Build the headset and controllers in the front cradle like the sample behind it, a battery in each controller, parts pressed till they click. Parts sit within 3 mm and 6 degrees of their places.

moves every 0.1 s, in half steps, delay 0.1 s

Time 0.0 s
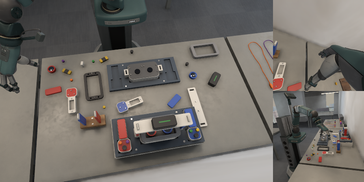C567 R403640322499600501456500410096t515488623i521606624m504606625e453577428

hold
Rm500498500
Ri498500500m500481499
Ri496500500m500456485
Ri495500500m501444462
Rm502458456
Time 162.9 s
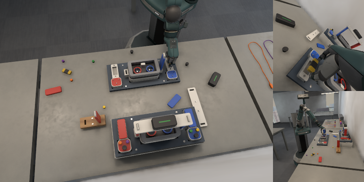C567 R550692375494600498514499401030t515514624i515574625m506544565e542575463

R499500502
hold
hold
hold
R502506501494500500500
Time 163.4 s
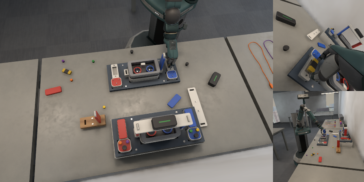C567 R550693375494600498514499401030t515514624i515574625m506544565e542575463

R503512499489500500500
R502510501492500499500
R502506501
R500502504
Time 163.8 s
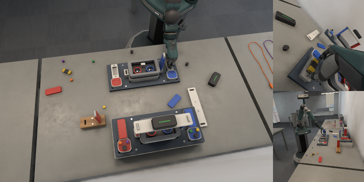C567 R551694375495600493514493401030t515514624i515574625m506544565e542575462

R500500506
R498500504504500502500
R498502499508500501500
R497504497508500501500
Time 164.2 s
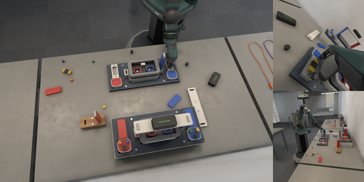C567 R551695376494600494514495401030t515514624i515574625m506544565e542575461

R495506496
R497502497502500501500
hold
hold
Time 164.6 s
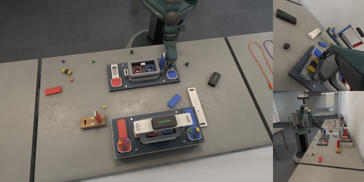C567 R550696375494600498514499401030t515513624i515574625m506544565e542575460

hold
Rt500506500i501495500
Rt500502500i500498500
Rt500499500i500501500
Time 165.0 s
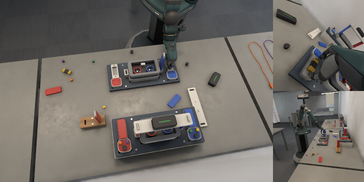C567 R550696375494600498514499401031t515513624i515575626m506544565e542575460

Rt500496500i500503500
Rt500495500i500505500
hold
Rt501500500i500505500m500500503
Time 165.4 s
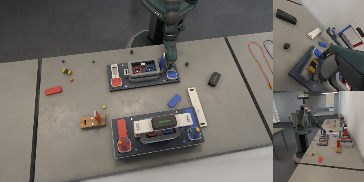C567 R550696375494600498514499401037t514509624i515579626m506544565e542575460

Rm500500506
Rm500499507
R500492500t500501500m500500506
R500486500
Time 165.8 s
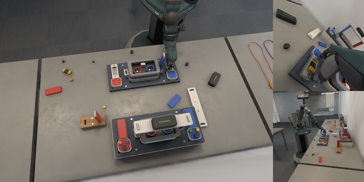C567 R550695375494600498514499401037t515510624i515582626m506543572e542575461

R500488500
Rm500500501
hold
hold
R503504499
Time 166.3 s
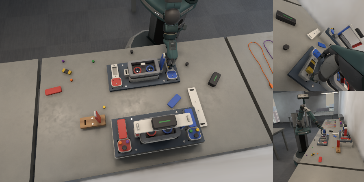C567 R550694375494600498514499401037t515510624i515582626m506544574e542575462

R505506498
R504506495
R502502494500498500500
R503500493
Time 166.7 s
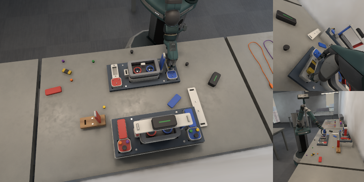C567 R551695374494600498515499401037t515510624i515582626m506544574e542575460

R503500493
R500500494
R500500496
Rt500502500
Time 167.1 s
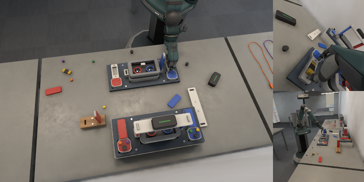C567 R551695373494600498515499401039t515509624i515582626m506544574e542576460

Rt500503500
Rt500504500
hold
Rt500505500
R500502500
Rt501505500
R499502502t501506500
R498500504
R498496506
R500492504
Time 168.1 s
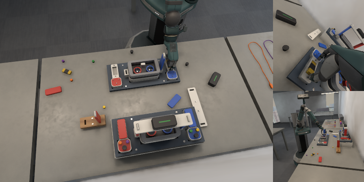C567 R551695374494600498515499401037t515511624i515582626m506544574e542576460

R502490501
R503488499
hold
Rt500501500
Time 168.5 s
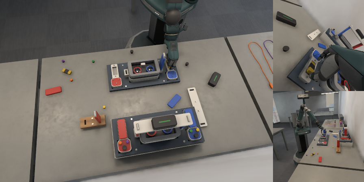C567 R551693374494600497515498401034t516514624i515582626m506544574e542575462

Rt500498500
Rt500497500
hold
hold
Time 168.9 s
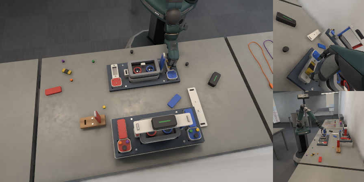C567 R551693374494600498515499401036t516512624i515582626m506544574e542575462

R500502500
R500506500
R497508501
R497508501
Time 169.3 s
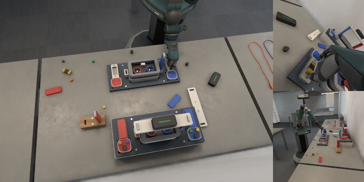C567 R551694374494600498515499401037t516511624i515582626m506544574e542575461

R497506501
R500506500
R500504500
hold
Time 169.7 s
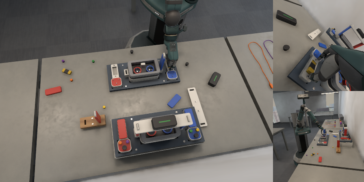C567 R551695374494600498515499401037t515511624i515582626m506544574e542576460

hold
R497502501t499500500
hold
R498504499
hold
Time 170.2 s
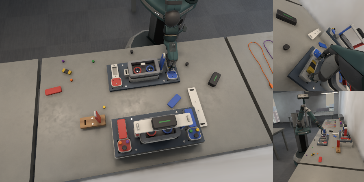C567 R551696374494600498515499401037t515511624i515582626m506544574e542576460

Rt501500500
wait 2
Rt501493500i500507500
Rt501492500
Rt500491500
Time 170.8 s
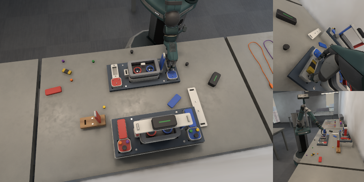C567 R551696374494600498515499401046t515505624i515588626m506544574e542576460

R499500502t500494500
Rt500499500
Rt500502500
R499498502t500503500
hold
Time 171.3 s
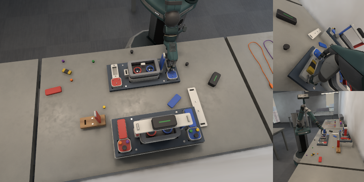C567 R551696374494600498515499401049t515502624i515589626m506544574e542576460

R499496502
R502492501t500501500
R504488502
R505484504
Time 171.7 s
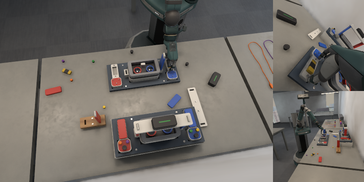C567 R551694374494600498515499401047t515504624i515589626m506544574e542575461

R503488503
R501494503
hold
hold
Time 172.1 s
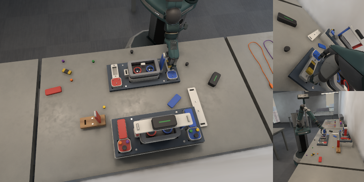C567 R551693375494600498515499401047t515504624i515589626m506544574e542575463

R501498498498500499500t500512500i500489500
R502496496
R504496495496498500500t500511500i500489500
R505494493494498500500t501510499i501491499m500500499
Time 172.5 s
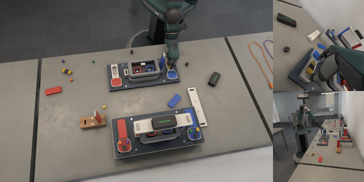C567 R552692374494600497515498401033t515514624i515580626m506544574e542574463

R503496493494500500500t500501500i500498500m500500501
R502498494494500500500t500505500i500492499m500499500
R504500495494500500500t499498500i499502500m500500501
R504500495496500500500t500499500i500502500
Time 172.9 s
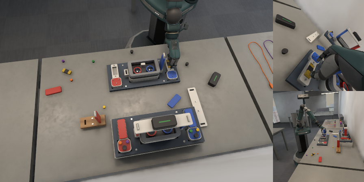C567 R552691373494599492516493402023t515519624i515572625m506543574e543575463

hold
R501500498498500499500
R500504500
R500508500
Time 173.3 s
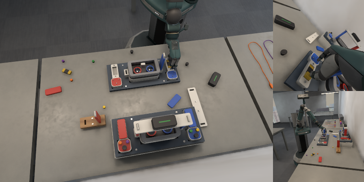C567 R553691372495599490516491402027t515518624i515576625m506544575e543575462

R500510500
R499510502
R499512502
R498516504
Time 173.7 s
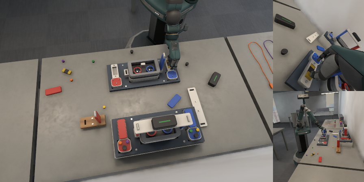C567 R553693372495599490516491402027t515518624i515576625m506544575e543575461

R500520504
R501520503
R499518502
R499522502t501499501
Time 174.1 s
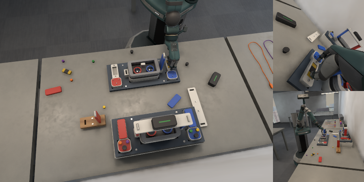C567 R553695373495599490516491402027t514518624i515576625m506544575e543576459

hold
R499518502t501498501
R498510499
R499502497t501497501
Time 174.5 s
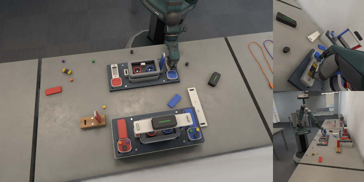C567 R553696373495599491516492402025t515519624i515576625m506544575e543576459

R500494496t501496501
R501486498
R501482498t500499500
R501484498t500501500
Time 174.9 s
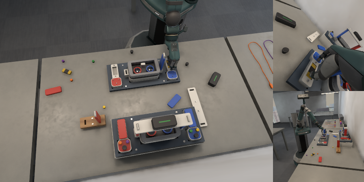C567 R553694372495599490516491402029t516516625i515576625m506544575e543575461

R501490498
hold
hold
hold
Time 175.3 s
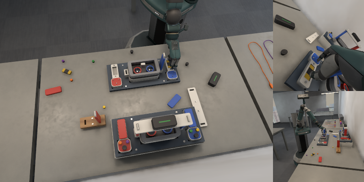C567 R553692372495599490516491402028t516517625i515576625m506544575e543575462

R500478500t500504499i500498500m500500499
R500454500t500509498i500493499m500500498
R499426502t500504500i500497500m500500499
R497406501t500499500i500501500m500500501
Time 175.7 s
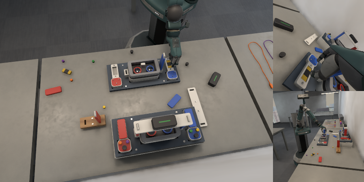C567 R553681372495599490516491402020t516522624i515572625m506543573e542572469

R491388501t499496501
R476382501500504500500m500500501
R435412506501512503500
R395450509501522503500
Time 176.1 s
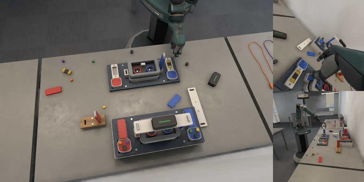C567 R547661373493599490512491401025t515519625i515575625m506543574e540569483

R373488511503526503500
R368514511503526503500
R365532512503528503500
R363542513503528503500
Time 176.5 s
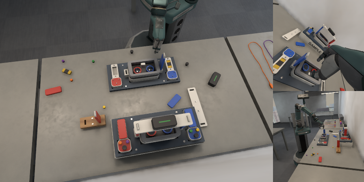C567 R518663375490599494491493401025t515519625i515575625m506543574e538569484

R365546514503526503500
R367552513503524503500
R367554513502524505500
R367558513503524503500
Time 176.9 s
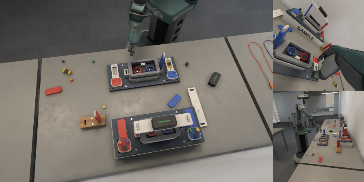C567 R495672377488599497476494403025t515519625i515575625m506543574e532571475

R369560514503522503500
R371564514503520503500
R373564515503520503500
R377566515501520503500
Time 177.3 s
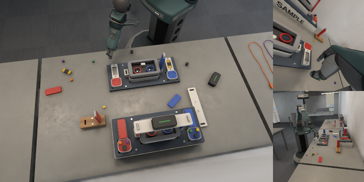C567 R469684380487599502461496408025t515519625i515575625m506543574e520576464

R384564513501516503500
R398558512501514503500
R418548510501510503500
R441538508501508503500
